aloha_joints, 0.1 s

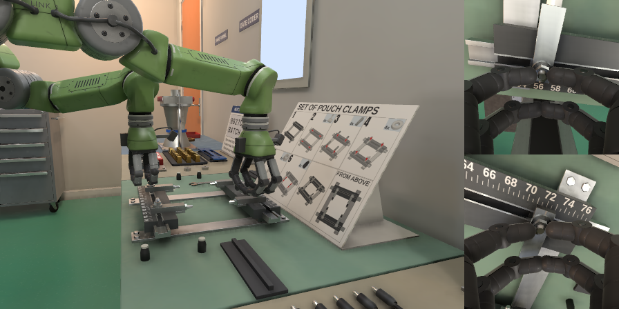R joints -12 19 58 7 30 -99 112, 599 -89 58, 0 0 -100, 36 -93 0, 8, tips 18 -12 130, 18 12 131, -18 6 130, -18 -6 129. L joints -23 -41 69 73 137 124 -103, 368 76 56, 0 0 -100, 11 -99 0, 8, tips 19 12 130, 18 -12 131, -18 -6 130, -18 6 130. Torso joints 764. Base. Camera 323 -712 273, 33 93 -18, 94 -33 1
[-0.410, -0.721, 1.199, 1.268, 2.388, 2.158, -1.801, 0.06, 0.019, 0.012, 0.130, 0.018, -0.012, 0.131, -0.018, -0.006, 0.130, -0.018, 0.006, 0.130, -0.209, 0.323, 1.008, 0.117, 0.532, -1.735, 1.947, 0.06, 0.018, -0.012, 0.130, 0.018, 0.012, 0.131, -0.018, 0.006, 0.130, -0.018, -0.006, 0.129, 0.764, 0.000, 0.000, 0.000]

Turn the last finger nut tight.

[-0.380, -0.762, 1.265, 1.216, 2.414, 2.119, -2.295, 0.00, 0.019, 0.006, 0.127, 0.018, -0.001, 0.124, -0.018, 0.003, 0.125, -0.018, -0.003, 0.125, -0.225, 0.356, 1.024, 0.031, 0.512, -1.689, 2.422, 0.00, 0.018, -0.006, 0.126, 0.018, 0.000, 0.124, -0.018, -0.002, 0.125, -0.018, 0.002, 0.125, 0.764, 0.000, 0.000, 0.000]
